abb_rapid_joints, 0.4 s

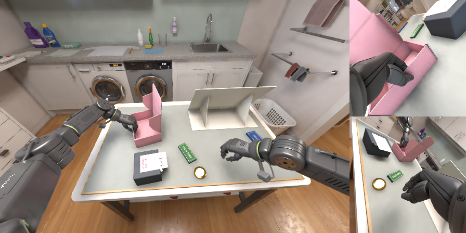R joints 21 80 -35 137 66 -43 11, 395 -204 946, 10 10 -99, 70 70 14, 4, tips 13 31 105, 18 47 105, 4 48 105, -10 48 102, -23 49 91. L joints 66 33 -70 40 118 -76 -91, 607 232 858, 1 -13 -99, -6 99 -13, 0, tips 15 -35 103, 17 -45 105, 6 -42 105, -10 -39 102, -23 -41 92. Torso joints 726. Base. Head 0 43. Camera 137 -1 1402, 73 0 -68, 0 -100 0
T_ROB_R: MoveAbsJ [20.8,80.4,-35.4,137.4,65.5,-42.6,10.6], vmax, fine, tool0;
T_ROB_R: g_MoveTo 4.2;
T_ROB_R: Set_thumb [12.8,31.0,104.5];
T_ROB_R: Set_index [17.8,47.5,104.9];
T_ROB_R: Set_middle [3.7,48.0,105.5];
T_ROB_R: Set_ring [-10.4,48.2,101.9];
T_ROB_R: Set_little [-23.1,49.5,91.4];
T_ROB_L: MoveAbsJ [66.2,32.8,-70.0,40.3,117.9,-75.7,-91.3], vmax, fine, tool0;
T_ROB_L: g_MoveTo 0.0;
T_ROB_L: Set_thumb [14.5,-35.0,103.3];
T_ROB_L: Set_index [17.1,-45.3,105.0];
T_ROB_L: Set_middle [5.8,-42.4,105.1];
T_ROB_L: Set_ring [-10.5,-39.0,101.8];
T_ROB_L: Set_little [-23.3,-41.0,92.2];
Set_torso [726.3];
Set_base [0.0,0.0,0.0];
Set_head [0.0,42.6];

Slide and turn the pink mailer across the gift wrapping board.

T_ROB_R: MoveAbsJ [20.9,80.4,-35.4,137.4,65.7,-42.6,10.6], vmax, fine, tool0;
T_ROB_R: g_MoveTo 4.3;
T_ROB_R: Set_thumb [12.7,30.3,104.3];
T_ROB_R: Set_index [17.9,48.3,105.7];
T_ROB_R: Set_little [-24.0,49.6,91.7];
T_ROB_L: MoveAbsJ [62.2,45.8,-73.9,72.4,110.3,-49.6,-57.9], vmax, fine, tool0;
T_ROB_L: Set_thumb [17.5,-64.0,85.6];
T_ROB_L: Set_index [16.4,-26.9,95.8];
T_ROB_L: Set_middle [4.0,-31.5,98.9];
T_ROB_L: Set_ring [-9.5,-34.8,99.5];
Set_base [0.1,-0.2,0.0];
